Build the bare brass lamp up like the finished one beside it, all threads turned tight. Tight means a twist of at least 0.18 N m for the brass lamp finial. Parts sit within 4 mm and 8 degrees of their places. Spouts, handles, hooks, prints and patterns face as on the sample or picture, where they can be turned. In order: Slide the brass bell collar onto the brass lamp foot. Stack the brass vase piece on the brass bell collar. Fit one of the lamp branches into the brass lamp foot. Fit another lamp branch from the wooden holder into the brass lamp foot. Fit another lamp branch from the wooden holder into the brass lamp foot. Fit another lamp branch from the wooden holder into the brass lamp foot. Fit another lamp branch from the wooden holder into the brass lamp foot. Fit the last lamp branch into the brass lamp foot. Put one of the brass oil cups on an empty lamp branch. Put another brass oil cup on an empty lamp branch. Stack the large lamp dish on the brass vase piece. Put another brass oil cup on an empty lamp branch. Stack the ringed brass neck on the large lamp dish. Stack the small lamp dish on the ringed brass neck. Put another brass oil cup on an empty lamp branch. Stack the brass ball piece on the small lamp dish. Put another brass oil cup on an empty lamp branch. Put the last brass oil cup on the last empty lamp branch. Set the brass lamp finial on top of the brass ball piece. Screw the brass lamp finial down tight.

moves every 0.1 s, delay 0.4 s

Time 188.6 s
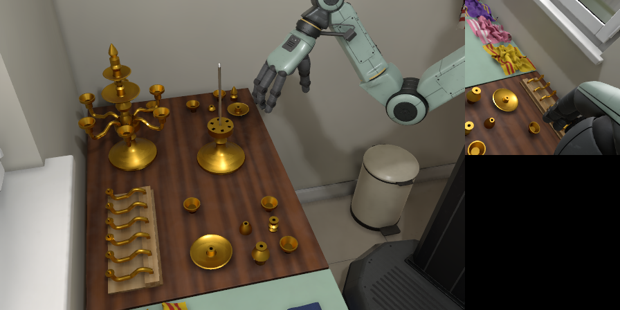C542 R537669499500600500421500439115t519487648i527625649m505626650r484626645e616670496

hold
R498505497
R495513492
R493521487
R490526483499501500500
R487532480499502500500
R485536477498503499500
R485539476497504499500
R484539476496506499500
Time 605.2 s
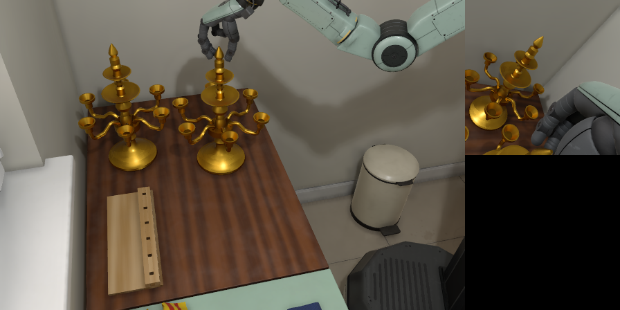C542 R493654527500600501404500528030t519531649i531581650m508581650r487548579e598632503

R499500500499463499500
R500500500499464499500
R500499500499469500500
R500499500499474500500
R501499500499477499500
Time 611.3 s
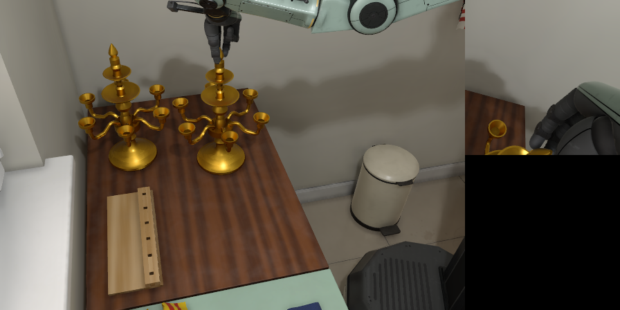C542 R492653527500600500515500599020t519536649i531576650m508576650r487551568e577606490

R500501500500468500500t501500500m501501500r500499507
R501501500500464500500r500499506
R501500501500462500500t500501500r500499505
R500500501500462500500
R500500501500462500500
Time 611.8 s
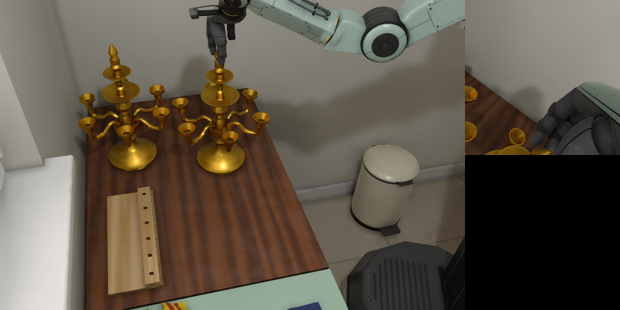C542 R492654527500600500464500593031t519531649i531581650m508580650r487550574e589623492

R500500500499463500500r500500501
R500500500499463500500
R500501501499463500500
R500501501499464500500
R500500501499464500500
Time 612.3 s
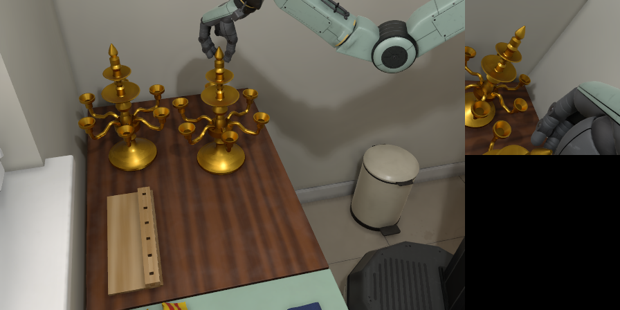C542 R493653527500600501411500546030t519531649i531580650m509581650r487549579e598632500

R500500500499463500500
R499500500499462500500
R500500500499462499500
R500499501498467499500
R500499500498474499500
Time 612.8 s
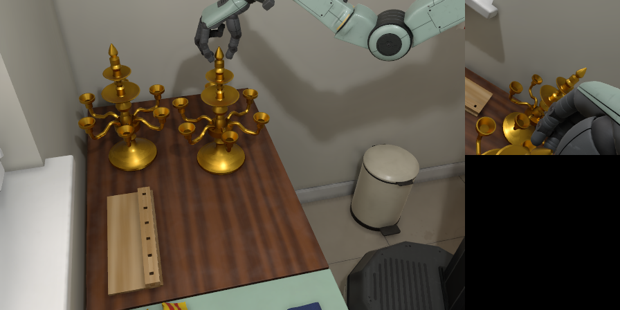C542 R493654527500600502403500476030t519531649i531580650m509581650r487549580e596628511

R500500500499477499500
R500500500500478500500
R500499500500480500500
R501499500500488500500
hold
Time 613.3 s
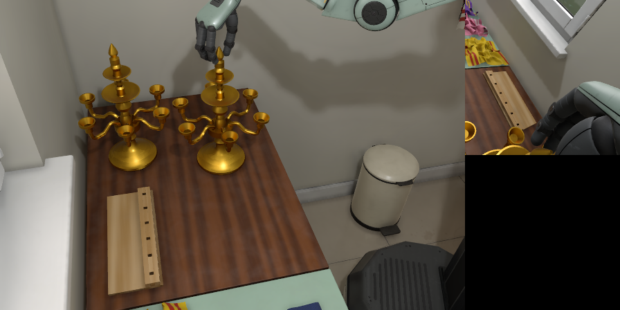C542 R493654527500600500433500426030t519531649i531580650m509581650r487549580e587611520

hold
Rt500502500i500499500m500499500
Rt500505500i500495500m500495500
Rt500506500i500494500m500494500
Rt500506500i500494500m500494500
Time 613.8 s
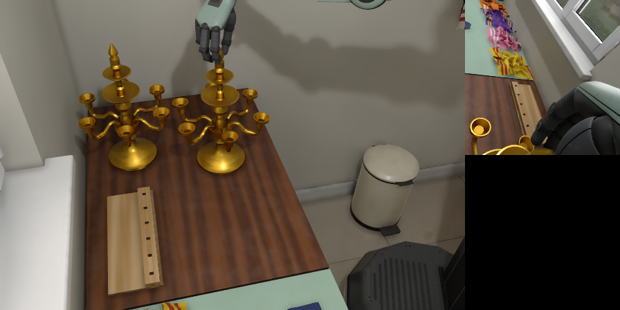C542 R493654527499600500448500414030t519531649i531580650m509581650r487549580e583603522

Rt500505500i500494500m500494500
Rt500500499i500494500m500499500
Rt500505498i499498499m499497498r500500499
Rt501511497i499497498m499495497r500500497
Rt502516496i499495498m499494497r500500496
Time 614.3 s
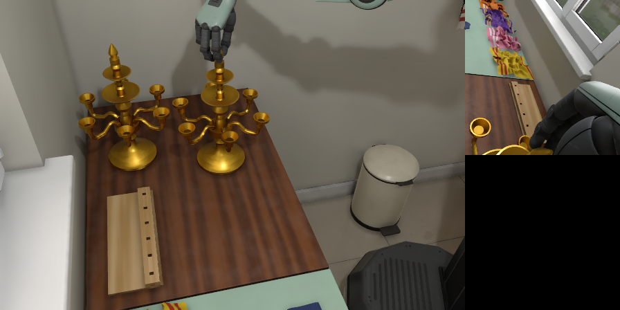C542 R493654527500600500448500415019t519537649i531574651m509575651r487549580e583603522

R500500500500506500500
R499500500500515500500i499494498m500494498r500500497
R500499499500521500500t501513497r500500497
R500499499500522500500t501513496r500500497
R499500499500522500500r500501497
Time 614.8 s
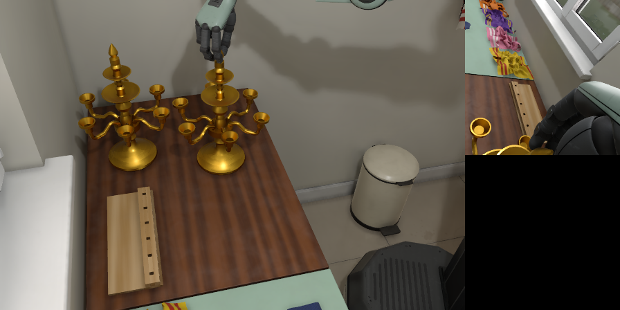C542 R493654527500600500445500417016t519538649i531573650m508574650r487549576e584605521

R500500500500527500500r500501497
R500500500500533500500
R500500499500536501500r500501497
R500499499500537501500
R500499500500537500500
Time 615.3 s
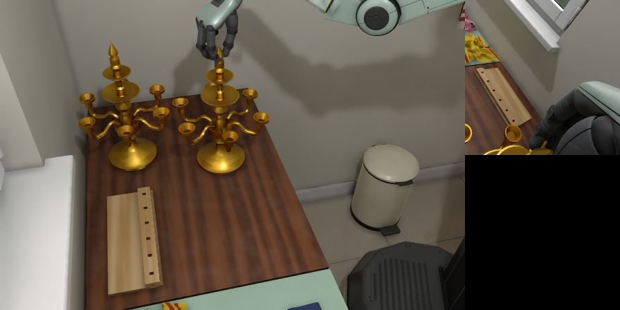C542 R493654527500600500414500449016t519538649i531573650m508574650r487550571e592621516

R499500500501537500500r500501498
R499499499501537500500
R500499499500537500500
R499499500500537499500
R499499500501538499500
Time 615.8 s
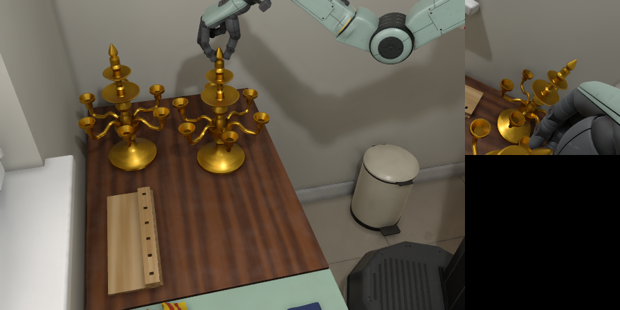C542 R493654527500600500401500517016t519538649i531573650m508574650r487551568e599632505

R500499500501539500500
R500499500501538500500
R500499500500537499500
R500499500500536499500
R500499500500533500500
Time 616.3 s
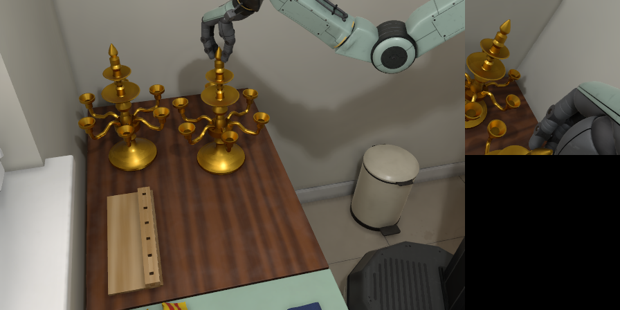C542 R493654527499600500438500578016t519538648i531573650m508574650r487551567e594629495

R500499500500526500500
R500499500500520499500
R500499500500517500500
R500499500500516500500
R500499500500516500500
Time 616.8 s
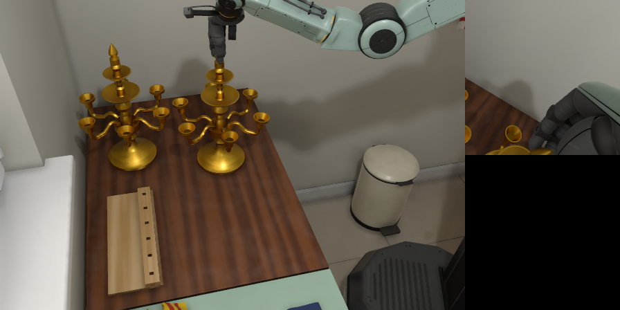C542 R492654527499600500497500600016t519538648i531573650m508574650r487551567e582615491

R500499500500516500500
R501499500500511500500
hold
hold
R501499500500499500500t501511497m500495498
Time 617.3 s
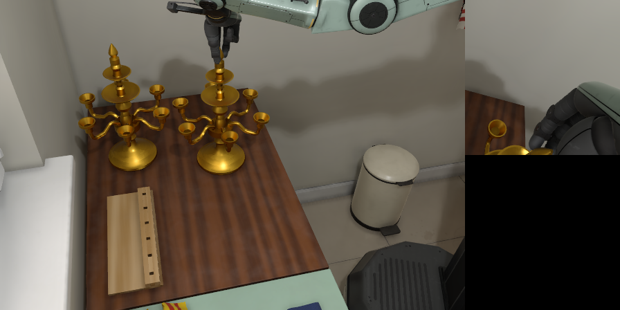C542 R492654527500600501529499596016t519538648i531573650m508574650r487551567e574598490

R501499500500497500500t500504499i499498499m500498499
R501499500500492500500t499500500i500501500m500501500
R500500500500486500500t500499500
R500500500500481500500m500501500
R501500500500478500500t500499500i500501500m500501500
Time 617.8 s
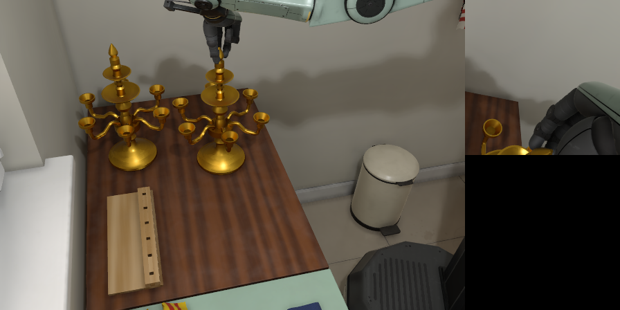C542 R492654527500600501530499595017t520538649i531573650m508574650r487551567e573598491

R501500500500477500500t500498500i500502500m500502500
R500500500500476500500t499495500i500506500m500506500r500499502
R500500500500472500500t500495500m500505500r500498506
R501501500500466500500t500497500
R501501501500463500500r500499507
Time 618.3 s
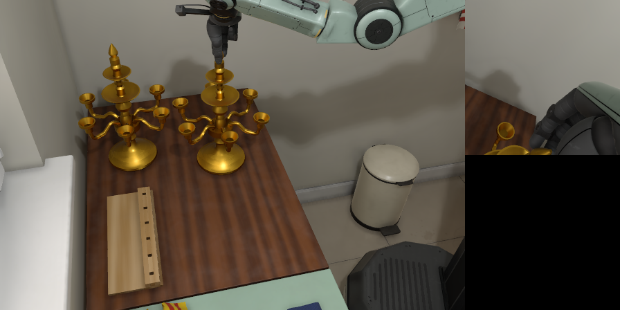C542 R493654527500600500494500600021t520535649i531576650m508576650r487551567e582615491

R501500501500462500500t500501500r500499507
R500500501500462500500
R499500500499462500500r500500503
R500500500499463500500
R500501501499464500500r500500501
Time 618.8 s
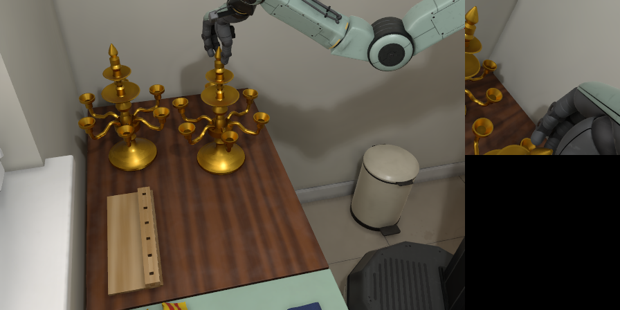C542 R493654527500600501435500576031t519531649i531581650m508581650r487549576e594629495

R500501501499464500500
R500500501499463500500
R500500501499463500500
R500500500499463500500
R499500500499463499500
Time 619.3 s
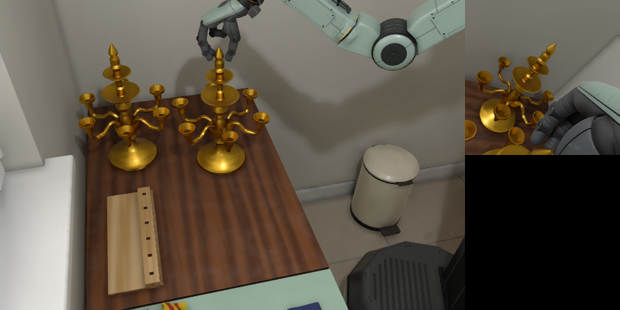C542 R493654527500600502401500515030t519532649i531581650m508581650r487549580e599632505

R500500500499463499500
R500499501498469499500
R500499500498475499500
R500499500499477500500
R500500500500478500500
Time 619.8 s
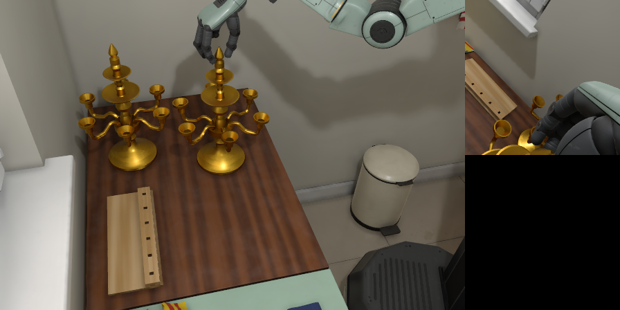C542 R493654527499600502416500446030t519532649i531581650m508581650r487549580e592621516

R500500500500483500500
R500499500500491499500
hold
hold
R501500499
